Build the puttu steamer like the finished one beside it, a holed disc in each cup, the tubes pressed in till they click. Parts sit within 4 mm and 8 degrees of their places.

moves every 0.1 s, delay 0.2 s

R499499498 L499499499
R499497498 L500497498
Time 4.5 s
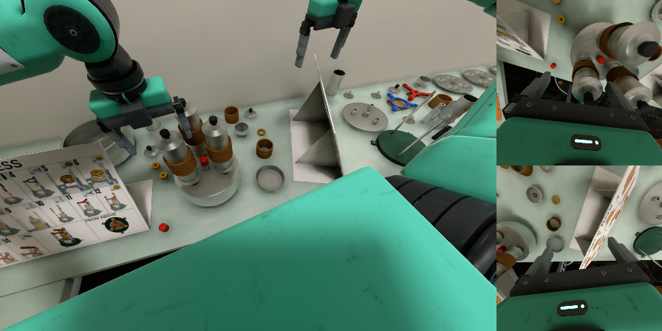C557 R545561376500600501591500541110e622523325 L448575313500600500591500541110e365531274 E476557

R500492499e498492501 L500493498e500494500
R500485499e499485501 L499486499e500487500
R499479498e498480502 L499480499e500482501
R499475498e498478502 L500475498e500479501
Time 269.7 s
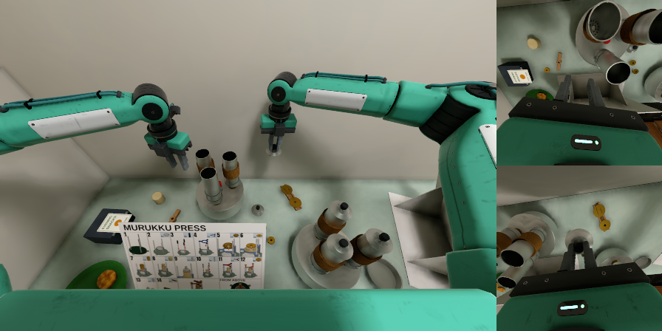C547 R516604369500600500600500505016e599545326 L437606344500600501598500480033e356549296 E500547

R451480496500498500500e456490511 L474529497500488500500
R451480497500498501500e456492509 L481534498500489501500
R451479497500498501500e454492507 L488537499500489501500
R452481497501498500500e452493505 L493539499500488500500
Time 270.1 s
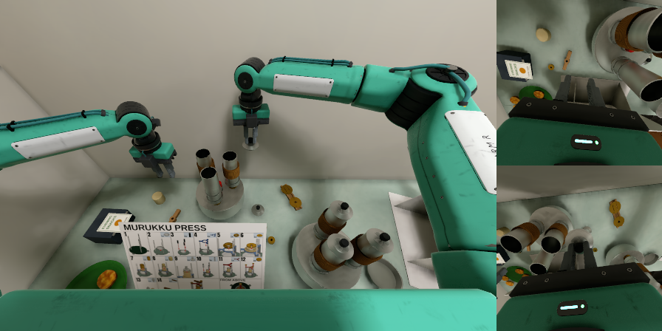C547 R496596368500600500600500508016e584540330 L425616343501600501600500495033e351554289 E500547

R452482497501498500500e449494503 L497540499500488500500
R450486496500498500500e448497500 L499540499500488500500
R449494496500498501500e448501498 L501541498500489500500
R454505497501498501500e452505497 L502538499500489500500
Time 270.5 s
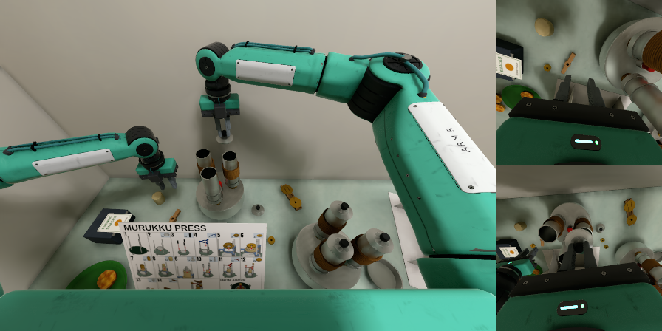C547 R474588367500600500599500511016e563536332 L422635343500600500599500514033e350560287 E500547

R466520497501498500500 L501533499500490500500
R479529498501498500500 L502525499501493500500
R491525499 L502517499501495500500
R499515498500499501500 L502509499500497500500
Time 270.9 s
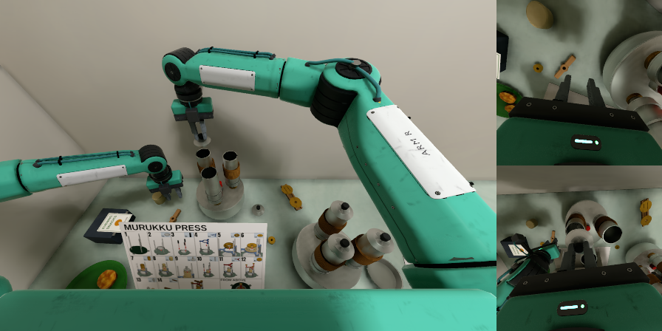C547 R455595366501600500599499514016e542540331 L423652343500600500595500530033e353568290 E500547

R502505498
hold
hold
hold
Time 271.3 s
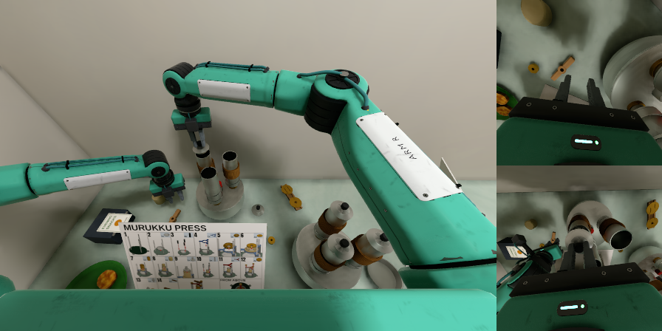C547 R454599366500600500599500515016e541543332 L422655343500600500595500533033e352569290 E500547

hold
L501499499
R503499499 L502499499
R504499498 L503498499
hold
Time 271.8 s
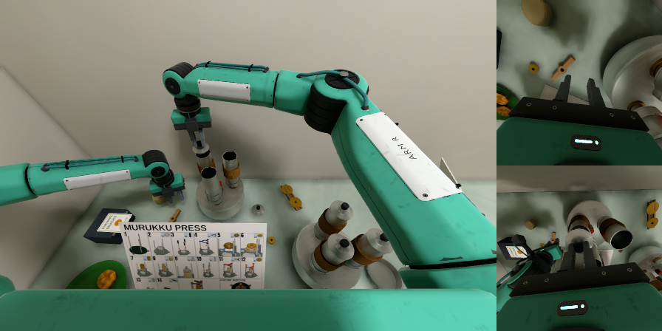C547 R454599366500600500599500515016e541543332 L422655343500600500595500533033e353569290 E500547

hold
R501499499
hold
hold
hold
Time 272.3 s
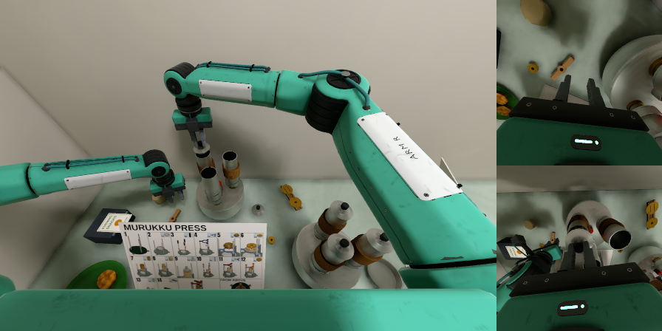C547 R455600366500600500599500515016e542543332 L423655343500600500595500532033e353569291 E500547

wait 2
R500505499
R500510500
R500509500
R501505499
R502504498
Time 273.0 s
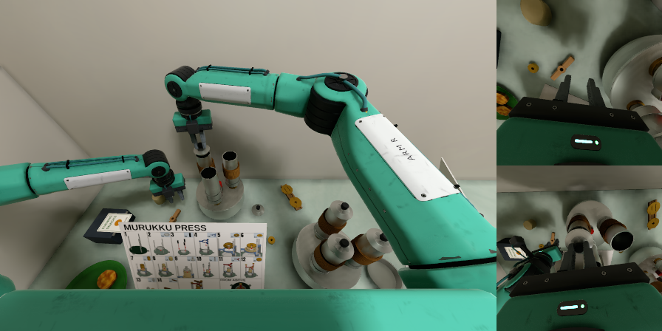C547 R454603366500600500599500515016e541545332 L423655343500600500595500532033e353569291 E500547

R502504499
R502503499
R501503499
R501503499
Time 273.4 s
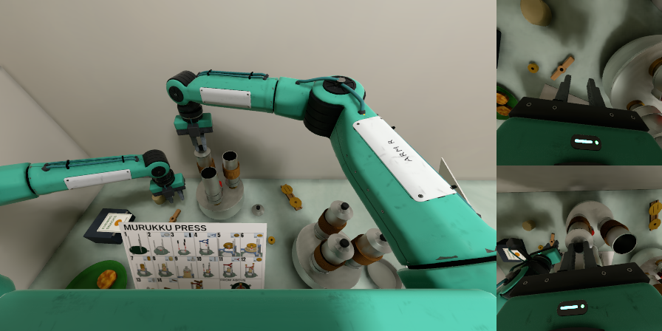C547 R454605366500600500599500515016e542546332 L423655343500600500595500532033e353569291 E500547

R501503498
hold
hold
R501501499
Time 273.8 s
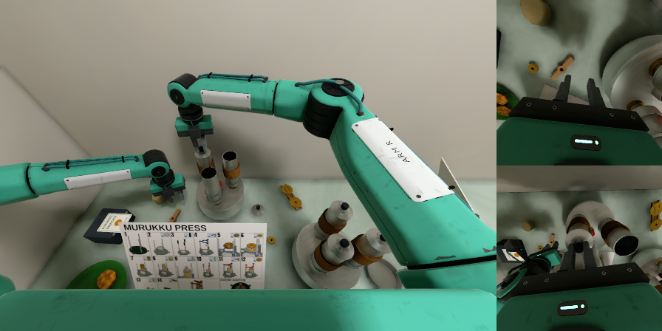C547 R454606366500600500599500515016e542547333 L423655343500600500595500532033e353569291 E500547

hold
R502501499500500500514
hold
hold
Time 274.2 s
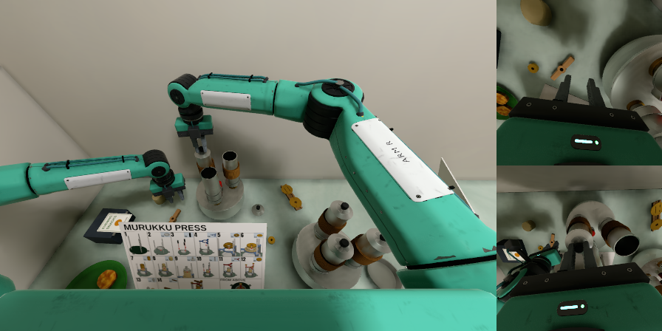C547 R454606367499600500599501515020e542547333 L423655343500600500595500532033e353569291 E500547

hold
R501497498
R501491498
R502484498e498490498
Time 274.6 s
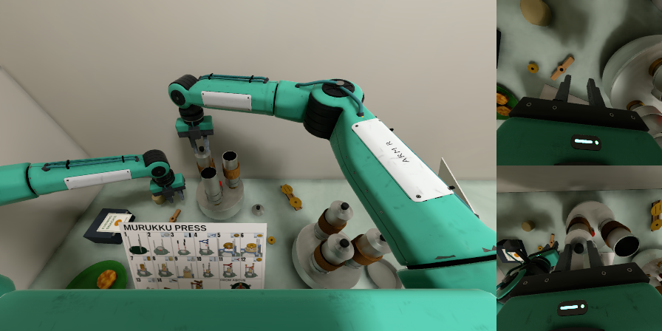C547 R454607366500600500599500515030e542548333 L423655343500600500595500532033e353569291 E500547

R506476497500498500500
R513473494500495500500
R529481488500490500500
R544493483500487500500
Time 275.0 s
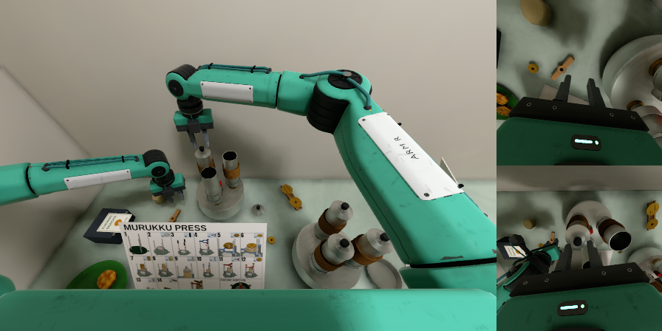C547 R456599366500600500598500518030e543543332 L423655343500600500595500532033e353569291 E500547

R551501480500485500500e552498502
R552507479500485500500e553499499
R551511479500485500500
R550515479499484499500
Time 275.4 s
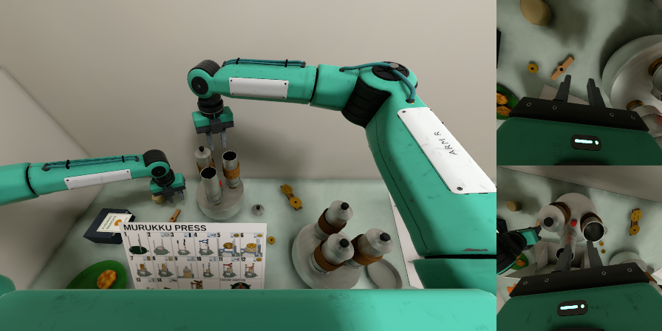C547 R474597359499600501593500537030e561540333 L423655343500600500595500532033e352569290 E500547

R548522480499484499500
R545529481499485500503
R538536484500485500500e537519492
R531542487500484500500e528521493
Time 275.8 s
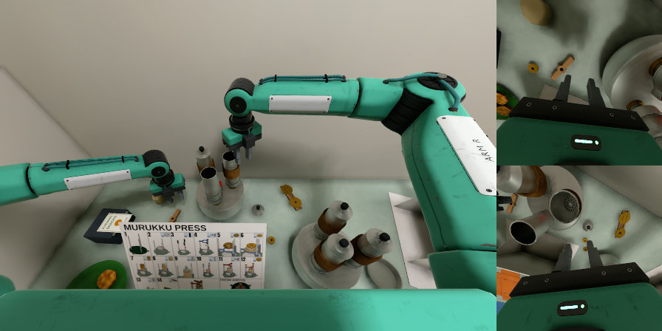C547 R497607349500600500580500560032e589546330 L423655343500600500595500532033e352569291 E500547

R522548490500484500500e518527496
R515552493500485499500e508528499
R508553497500485499500e501528501
R503554498500485500500e496530502 Le501499502
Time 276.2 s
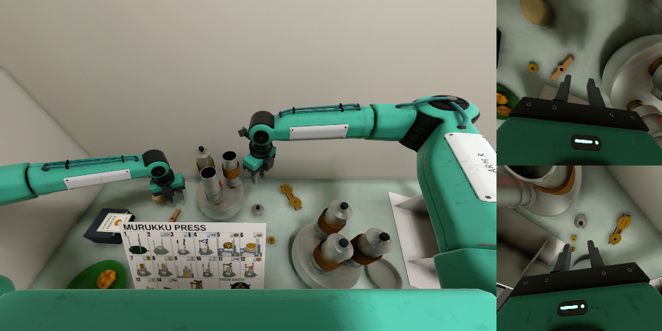C547 R507625346500600501565500576033e597554328 L422655343500600500595500532033e352569291 E500547

R501554498500485500500e493530502
R501553499500486500500e493529501
R501551499500488501500e492529500
R501546499500492501500e491525500
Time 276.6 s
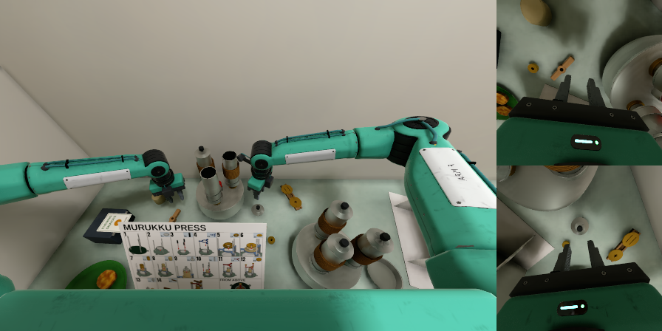C547 R508653345500600500544500590033e595569329 L423654343500600500595500533033e352568291 E500547

R501533499500496500500e492519500
R501519499
R501508499
R501502499
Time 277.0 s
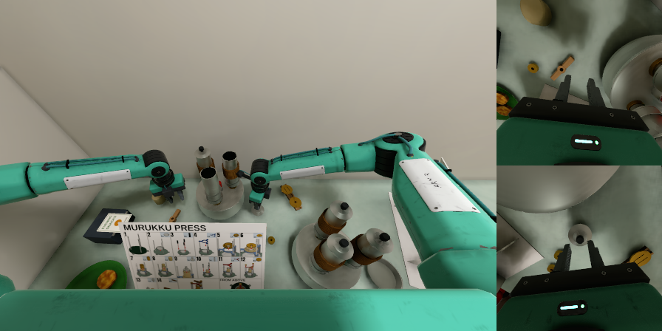C547 R508668345500600499536500593033e593578328 L423655343500600500595500532033e352568291 E500547

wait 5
R500499499
hold
hold
hold
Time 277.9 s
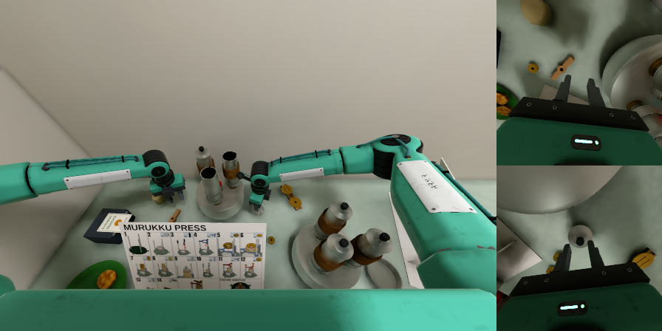C547 R508669345500600500537500593033e593578328 L423655343500600500595500533033e352568291 E500547

R501506500
R501513501
R501516501
R500514500
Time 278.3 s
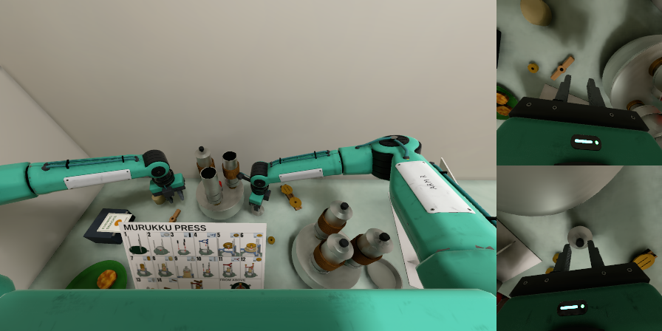C547 R508672346500600500536500593033e592580328 L423655343500600500595500532033e352568291 E500547

R500508499
hold
hold
hold
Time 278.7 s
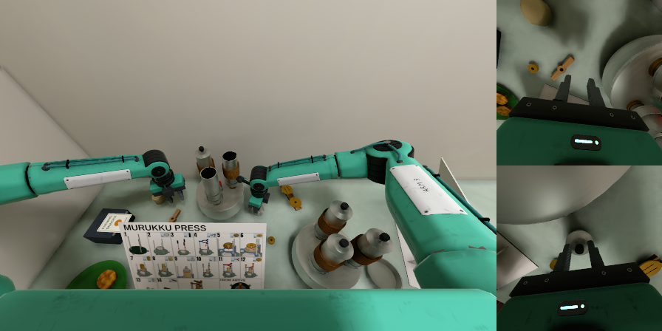C547 R508676346500600500537500593033e591583328 L423655343500600500595500532033e352568291 E500547

R502499499501500500467
hold
R501499499
hold
R500495499
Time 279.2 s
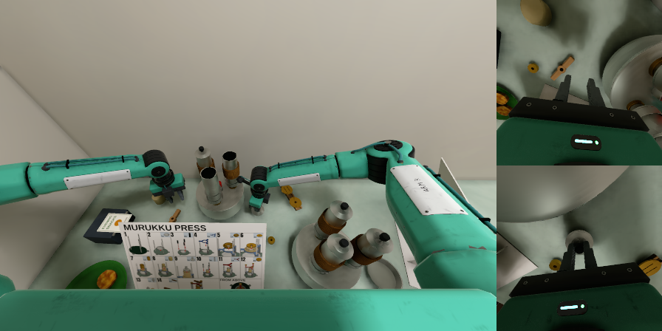C547 R508676346500600501536499593017e591583328 L423655343500600500595500532033e352568291 E500547

R500489499
R501477499
R501463499e507478502
R501453499500501500500e508472502
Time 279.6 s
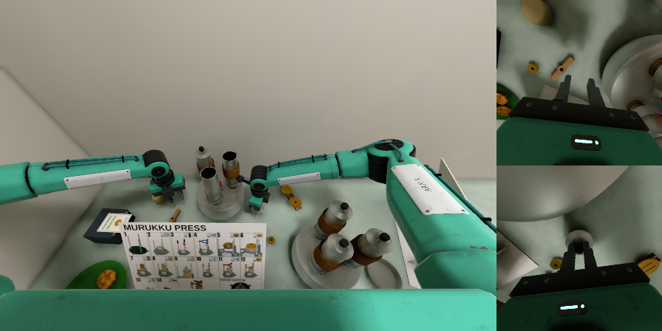C547 R508673346500600500536500593016e592580328 L423655343500600500595500532033e352568291 E500547

R501448499499503500500e508472501
R501447500499507500500e508472500
R501449500500513500500
R500449499500517500500
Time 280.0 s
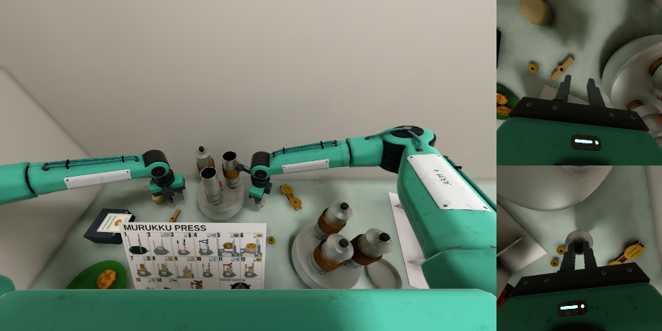C547 R508655346500600500539500592016e595571329 L423655343500600500595500532033e352568291 E500547

R500449499500518500500
R499449500500518500500e501474499
R497450502500519500500e499472499
R493451504500519499500e492474501
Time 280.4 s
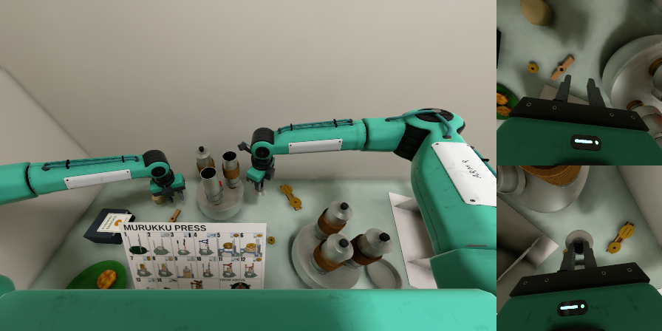C547 R508630346500600500562500579016e598556328 L423655343500600500595500532033e352568291 E500547

R489452507500518499500e488476502
R483455511500518500500e480478504
R476460514500518500500e475479505
R469468519500518500500
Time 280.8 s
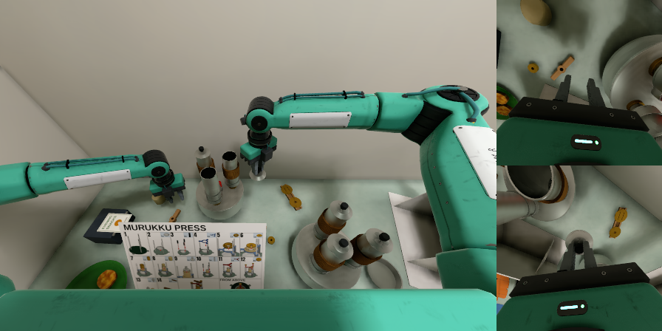C547 R504608349500600500582500558016e593545329 L423655343500600500595500532033e352568291 E500547

R464477522501518500500
R463487523501517500500
R465497521501516501500
R474506515501513501500
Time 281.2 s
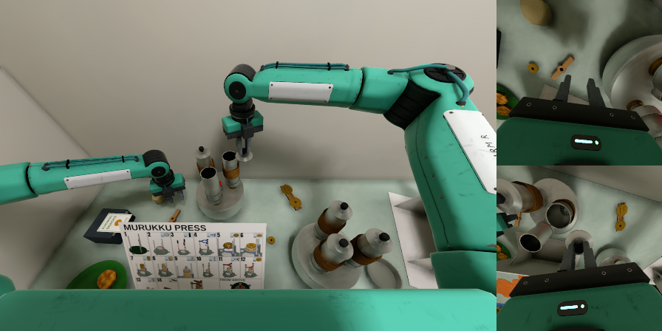C547 R491596356501600500593500536016e581540331 L423655343500600500595500533033e352568291 E500547

R488512507501509500500
R498511502500505500500e494504501
hold
hold
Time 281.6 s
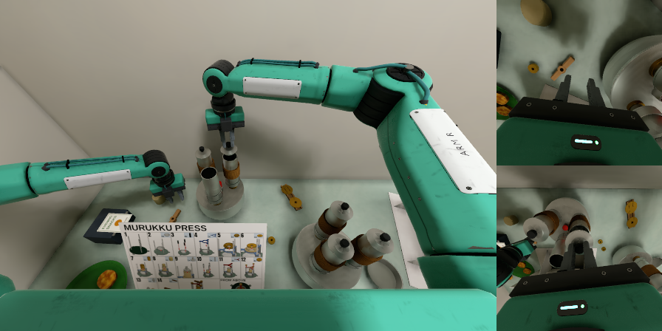C547 R480598363501600500599499516016e568541333 L423655343500600500595500533033e353568291 E500547

hold
hold
hold
hold
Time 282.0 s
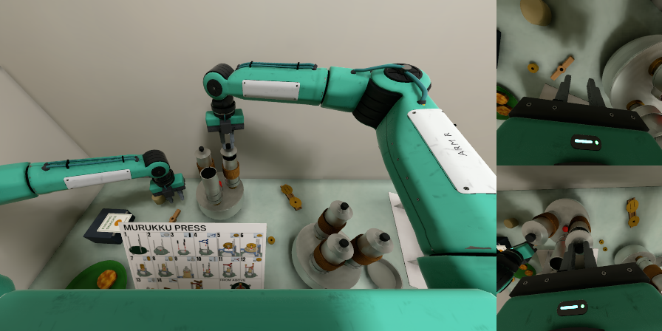C547 R480599364500600500599500515016e568541333 L423655343500600500595500532033e353568291 E500547

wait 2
R501505499
R502511500
R502509500
R501505499
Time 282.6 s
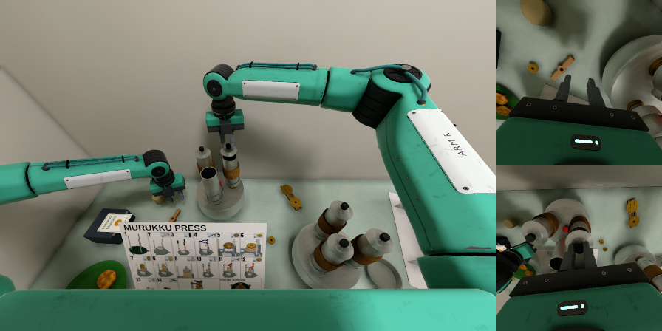C547 R480601364500600500599500515016e568542333 L423655343500600500595500532033e353568291 E500547

R501504498
R501503498
R501503499
R501504499
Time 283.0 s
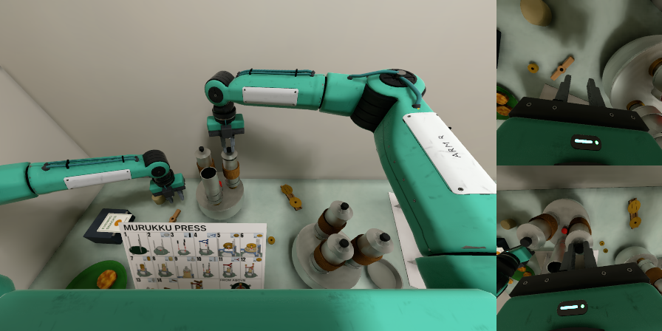C547 R480604364500600500599500515016e568543333 L423655343500600500595500532033e353568291 E500547

R501504499
R501503499
hold
hold
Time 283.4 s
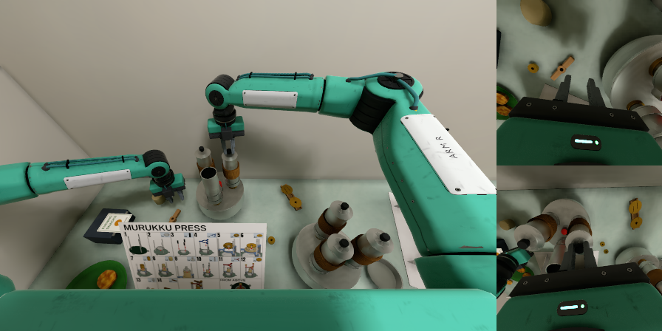C547 R480606364500600500599500515016e568545334 L423655343500600500595500532033e353568291 E500547

hold
R501502499501500500514
hold
hold
hold
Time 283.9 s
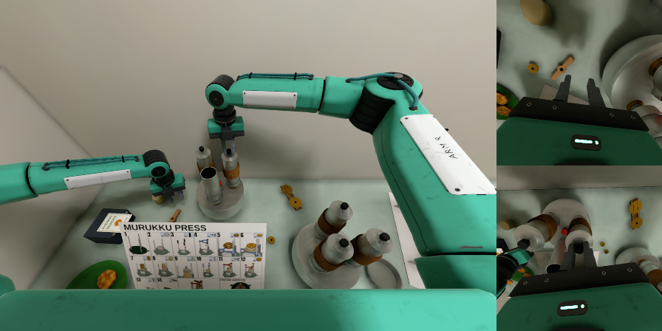C547 R480607364500600500599500515030e568545334 L423655343500600500595500532033e353568291 E500547

R502496498 L501495499
R502491498 L501489499
R502484498 L501479499
R502477499500501500500 L500467499
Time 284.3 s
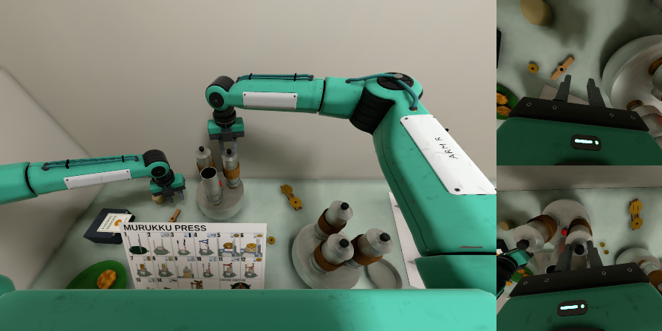C547 R480606364500600501599500515030e568545334 L423654343500600500595500533033e353568291 E500547

R508475496500502500512e505487497 L500457499
R520479491500504500500e519487495 L501451499
R531484487500506500512e530491494 L504449499
R538490484499507501500e538495492 L509449499
